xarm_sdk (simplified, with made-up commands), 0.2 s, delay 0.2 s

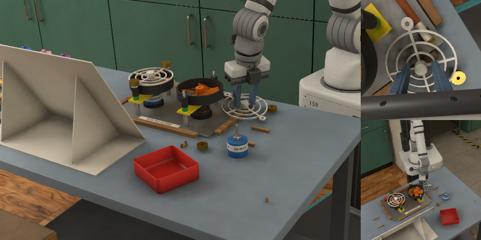R 425 -83 36, -4 -15 -99, -95 32 -1, 36. Base. Camera 1481 894 699, -58 -68 -44, -74 67 -7
arm.set_servo_cartesian([424.9, -83.0, 35.5, -179.3, -8.8, -108.6])
arm.set_gripper_position(278)
base.move(0.0, 0.0, 0.0)

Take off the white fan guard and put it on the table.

arm.set_servo_cartesian([425.0, -83.0, 36.3, -179.3, -8.8, -108.7])
arm.set_gripper_position(13)
base.move(0.2, 0.0, 0.0)
